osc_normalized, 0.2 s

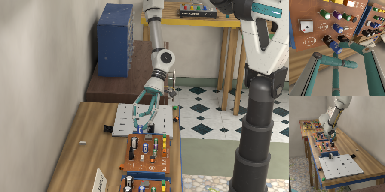R 349 -308 113, 65 26 -71, 65 29 70, 37, tips 0 46 164, 14 4 202, -15 4 203. Base. Camera 1398 826 1033, -61 -65 -45, -74 67 2

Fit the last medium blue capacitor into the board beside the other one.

[-0.069, 0.050, -0.141, 0.023, -0.029, 0.010, 0.74, 0.000, 0.000, 0.000, 0.000, 0.000, 0.000, 0.000, 0.000, 0.000, 0.000, 0.000, 0.000]
